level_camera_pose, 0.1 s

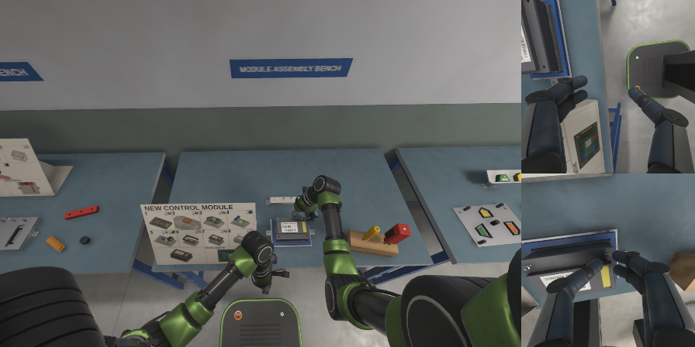R 194 880 382, 13 99 -6, 99 -13 3, 13, tips 0 -16 146, 12 14 146, -12 14 146. L 37 861 158, 25 95 19, -14 23 -96, 58, tips 0 38 145, 12 -37 147, -12 -37 146. Base. Camera 968, 0 82 58, 100 0 0
R549720346513599494599487503013t500500500i500500500m500500500 L509715289525595519486523404058t500500500i500500500m500500500 B500500500

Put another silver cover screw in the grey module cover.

R547718348513599494599487503013m500500501 Li500499500m500499500
